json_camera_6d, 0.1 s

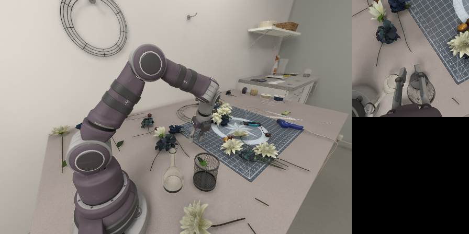R 71 76 491, -10 70 71, 95 -14 27, 21. Camera 419, 0 -90 -43
{"arm": {"position": [0.071, 0.076, 0.491], "rotation": [-0.293, -0.697, 0.654, 0.951, -0.144, 0.273], "gripper": 0.021}}

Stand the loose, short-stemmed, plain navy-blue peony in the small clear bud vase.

{"arm": {"position": [0.055, 0.085, 0.551], "rotation": [-0.352, -0.571, 0.741, 0.934, -0.164, 0.317], "gripper": 0.021}}
